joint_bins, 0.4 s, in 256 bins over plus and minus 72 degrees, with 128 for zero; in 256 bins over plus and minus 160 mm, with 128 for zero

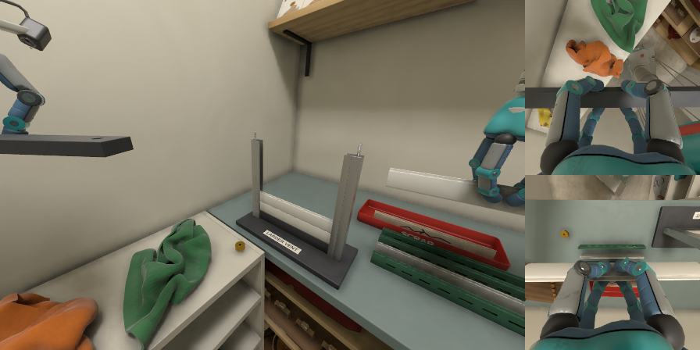R joints 101 100 -110 133 97 -70 56, 312 -390 253, -1 -1 -100, 99 -15 -1, 11, tips 0 -12 122, 12 0 123, 0 13 123, -13 0 123. L joints 86 65 -64 119 -77 94 9, 383 217 338, 0 -1 -100, 44 -90 1, 37, tips 0 25 122, 25 0 122, 0 -25 122, -24 0 122. Torso joints 512. Base. Head -12 21. Camera 167 -19 365, 91 -19 -36, -20 -98 0

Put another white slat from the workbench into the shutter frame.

150 123 131 119 149 111 127 1 128 128 128 128 128 128 128 128 128 128 128 128 128 128 128 128 128 128 128 44 128 128 128 128 128 128 128 128 128 128 128 128 127 128 128 128 128 128
